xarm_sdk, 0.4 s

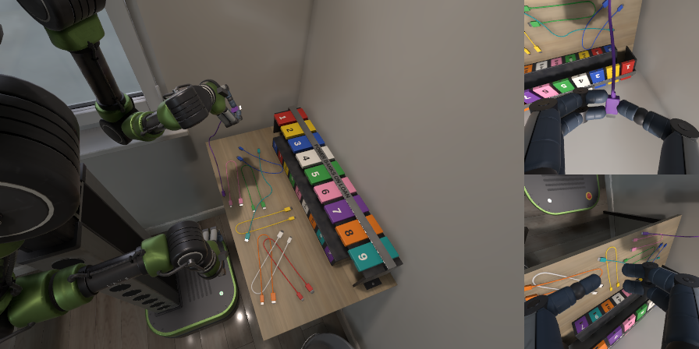R 230 -156 176, 24 53 -81, 0 84 54, 25, tips 0 -22 130, 12 21 130, -12 21 130. L 390 168 384, 59 26 -77, 10 92 38, 11, tips 0 15 128, 12 -13 130, -12 -13 130. Base. Camera 260 -436 910, 20 54 -82, 95 -33 1
right.set_servo_cartesian([230.3, -155.9, 176.5, 146.3, 11.9, 172.2])
right.set_gripper_position(170)
right.move_thumb(0.0, -21.6, 129.6)
right.move_index(11.5, 20.7, 130.5)
right.move_middle(-11.5, 20.7, 130.5)
left.set_servo_cartesian([389.6, 168.2, 383.9, 153.3, 31.0, 159.1])
left.set_gripper_position(73)
left.move_thumb(0.0, 14.8, 127.7)
left.move_index(11.5, -12.9, 130.3)
left.move_middle(-11.5, -13.2, 130.3)
base.move(0.0, 0.0, 0.0)

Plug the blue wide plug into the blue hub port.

right.set_servo_cartesian([230.6, -156.5, 176.2, 146.3, 11.8, 172.3])
right.set_gripper_position(172)
right.move_thumb(0.0, -21.8, 129.7)
right.move_index(11.5, 20.7, 130.2)
right.move_middle(-11.5, 20.7, 130.2)
left.set_servo_cartesian([422.3, 88.6, 440.4, 159.2, 41.1, 156.3])
left.set_gripper_position(0)
left.move_thumb(0.0, 7.1, 123.8)
left.move_index(11.5, -6.5, 127.0)
left.move_middle(-11.5, -6.8, 127.1)
